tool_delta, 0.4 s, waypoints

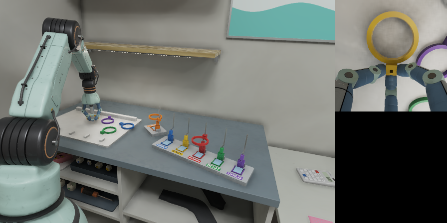R -388 449 1040, 1 100 0, 99 -1 -17, 8, tips 0 -15 146, 13 9 146, -4 2 145. Base. Camera 487, 1 35 94, 100 -4 0

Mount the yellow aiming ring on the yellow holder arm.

R477545461501499477492t500507497i491492495m508496495 B500500500
